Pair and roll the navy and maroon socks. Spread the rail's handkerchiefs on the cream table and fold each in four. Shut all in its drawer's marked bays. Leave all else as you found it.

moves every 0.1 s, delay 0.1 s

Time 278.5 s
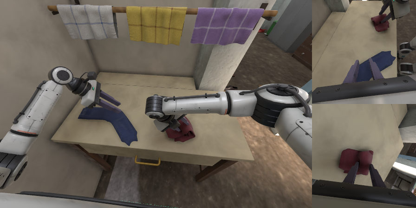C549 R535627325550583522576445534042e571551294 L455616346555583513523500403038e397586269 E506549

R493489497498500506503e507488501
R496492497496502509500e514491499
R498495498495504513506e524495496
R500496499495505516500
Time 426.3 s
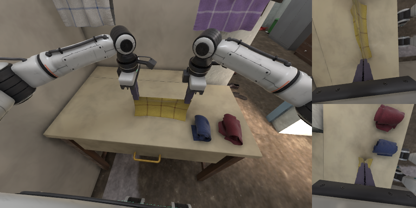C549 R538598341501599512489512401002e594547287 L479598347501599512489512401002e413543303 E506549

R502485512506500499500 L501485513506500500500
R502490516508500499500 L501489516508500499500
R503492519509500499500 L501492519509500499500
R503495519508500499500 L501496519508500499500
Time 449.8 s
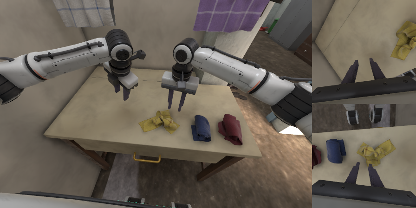C549 R524606336499600501406499534035e584549291 L463596348477594525576533444044e409540302 E506549

R515499499500505500503 L515511494494484494500
R514499499500505500500 L515512494494484495500
R513500499500505500500 L514512494495484495500
R512501499500505500500 L513510494497484494500
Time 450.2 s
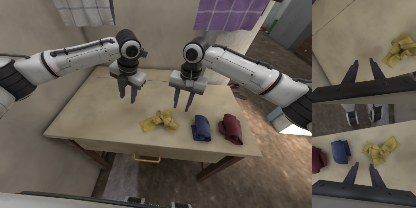C549 R531605336499600500409499541042e590549289 L469600345480598510590522463044e416541304 E506549

R511501500500506500500 L512510495499483495500
R509500500499506500500 L512511495500484495500
R509501499499505500500 L511511495500485496500
R508502499500505499500 L509510495500485496500
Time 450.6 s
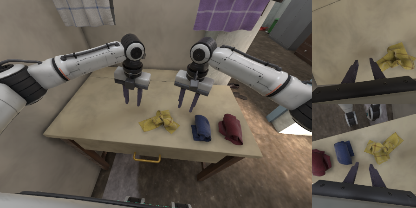C549 R536605336499600500413499549042e593549287 L475605343487599503598514486044e418545305 E506549

R507502499500505499500 L510510494500485496500
R507502499500505500500 L509510494500485496500
R507502499500504500500 L509510494501486496500e498505498
R507502500500504500500 L508510494501487496500
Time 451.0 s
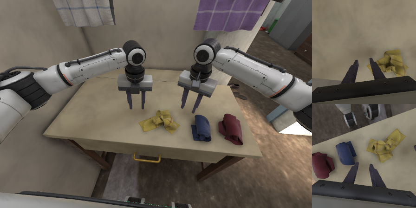C549 R540606335499600500417500555042e596550286 L479610340492600501599508510044e419549304 E506549

R506502500500504500500 L507509494500488497500
R505502499500504500500 L507509495500489497500
R504502499500504500500 L507507496500490497500
R504502499500503500500 L505507496500491497500
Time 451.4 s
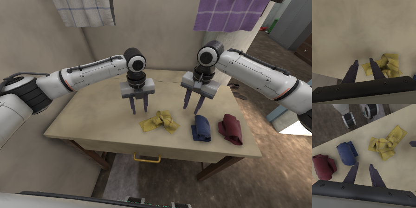C549 R542608335499600500420500560042e598551285 L483614338497600500596503528044e418553303 E506549

R504502500500502500500 L505506497500492498500
L503503498500495499500
R500500500500501500500
hold
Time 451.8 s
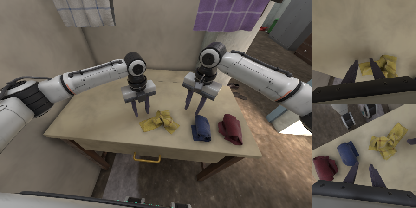C549 R544608335499600500422500563042e599551284 L485617336500600500592500539044e418555302 E506549

hold
L501505500
L501510500
L501512499
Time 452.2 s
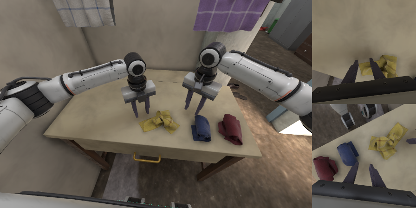C549 R544608335499600500423500564042e599551284 L485617336500600500592500539044e418555302 E506549

L502512498
L503510497500501500500
L503508496
L504505493
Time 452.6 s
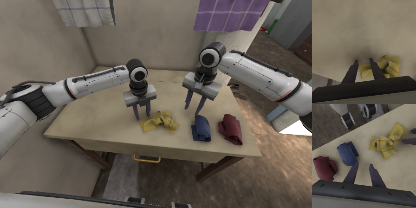C549 R544608335499600500423500564042e599551284 L485622335500600500592500539044e418558302 E506549

L505502490
L504501491
L502502493
L501502497
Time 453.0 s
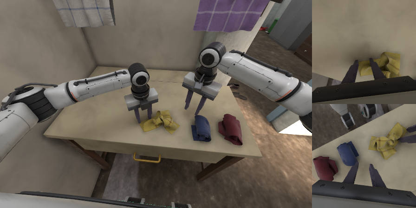C549 R544608335499600500423500564042e599551284 L487624332500600500592500538044e419559301 E506549

L500503499
L500503500
L500503500
L500503500
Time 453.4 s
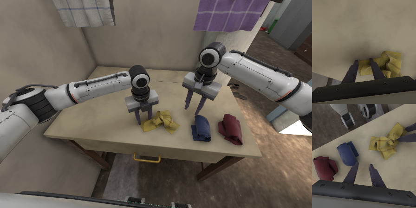C549 R544608335499600500423500564042e599551284 L487625331500600500592500538044e419560301 E506549

L500504500
hold
hold
hold
L500505500500500500490
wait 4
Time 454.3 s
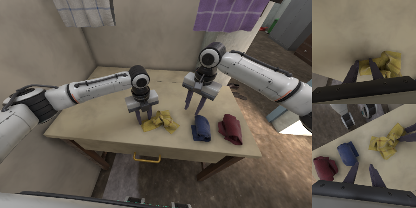C549 R544608335499600500423500564042e599551284 L488625331500600500592500538034e419560301 E506549

hold
L499505500500500500490
L499505500500500500490
hold
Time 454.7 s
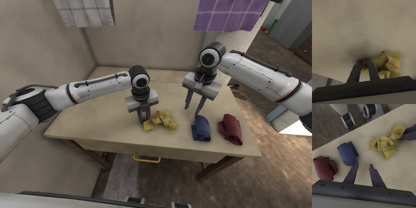C549 R544608335499600500423500564042e599551284 L488625331500600500592499538025e419560301 E506549

hold
L499505500500500500490
L499505500500500500490
L499505500500500500490
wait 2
L500505499
L500505499500500500492
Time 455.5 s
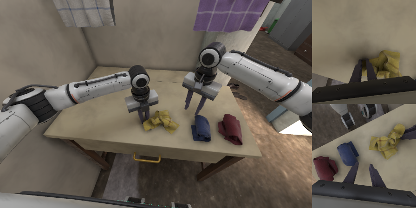C549 R544608335499600500423500564042e599551284 L488625331501600500592499538015e418560301 E506549

L500505499500500500492
L499505499500500500492
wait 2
L500505500499500500504
L500505500499500500495
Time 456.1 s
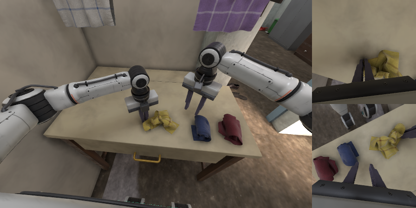C549 R544608335499600500423500564042e599551284 L488625331501600501592499538005e418560301 E506549

hold
hold
L499505499500500501500
hold
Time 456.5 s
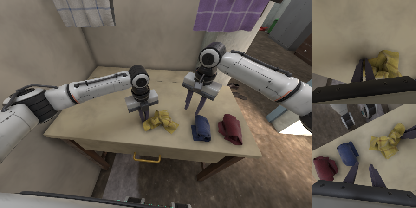C549 R544608335499600500423500564042e598551284 L488625332501600500592499538002e419560301 E506549

hold
L499505499500500500500
hold
hold
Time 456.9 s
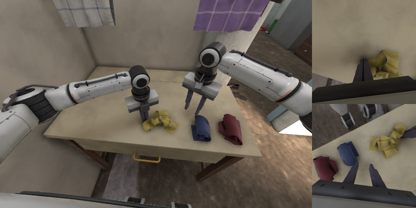C549 R544608335499600500423500564042e599551284 L488625331500600501592499538002e419560301 E506549

hold
R496501500 L495501500499502501500
R492502500500500500503 L491498502499504501500
R488504500 L488495504500506500500
R486505499 L487494506500508500500
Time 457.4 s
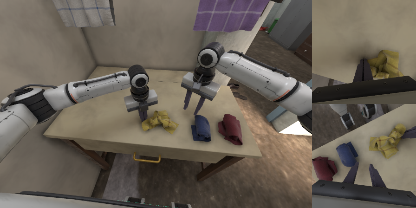C549 R542609334499600500423500564042e597552285 L486625332500600500593501536002e418559301 E506549

R485507499 L486496507500511500500
R484508499 L485497509499513500500e492492500
R484509499 L486498511500513500500e492492500
R485510499e490502504 L486499512500512500500
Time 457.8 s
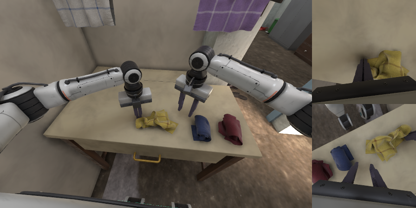C549 R535611334499600500423500564045e593553287 L480623335500600499598500520002e413557300 E506549

R486509499 L488499510500511500500
R489507500 L490499509500509500500
R494505500 L494500505
R498502500
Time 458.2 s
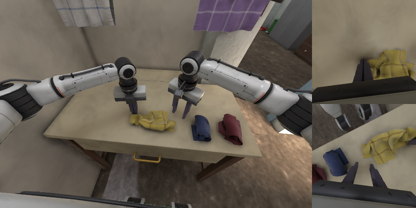C549 R529615334500600500423500564045e589554288 L475622339500600499600500504002e411555300 E506549

hold
hold
L500501500500501500500
hold
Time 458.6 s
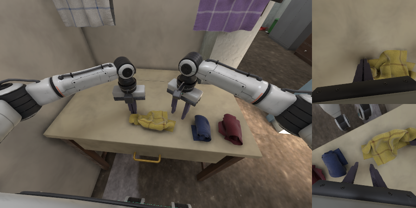C549 R529615334499600500423500564045e588555288 L474622340500600499600500503002e411555300 E506549

R499502500500497499497 L500500500500500499500
R497505500500492499500 L500499500501500496500
R494507501500489500500 L500498501501501493500
R493509500500486500500 L500498501500502492500
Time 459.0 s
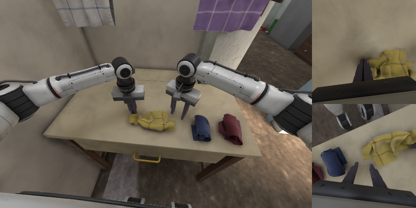C549 R528617334500600500418500557045e587555288 L474622340504600500600496502002e409555299 E506549

R493510499501484500494 L500498500500502491500
R493510499501483500500 L501499500500502490500
R492508498500484500500 L502499500500502491500
R492507495500489500500 L501500500500501495500
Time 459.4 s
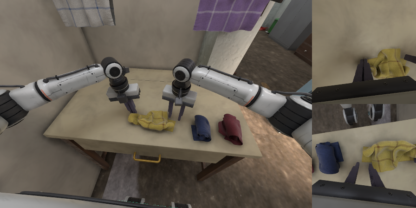C549 R525621334500600500407500536037e585556289 L474621340517598500598483499002e403556295 E506549

R493507494500493500500 L500500500500500498500
R494506494500495500500
R496505496500496500500
R499504498
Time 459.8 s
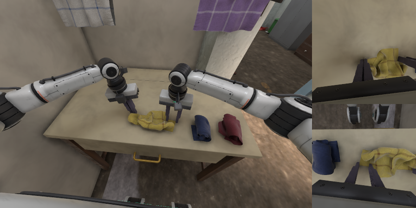C549 R522624332500600500403500526037e584558289 L474621340521598500598479499002e401557294 E506549

R500503500
R500503501
R500503500
R500504500
hold
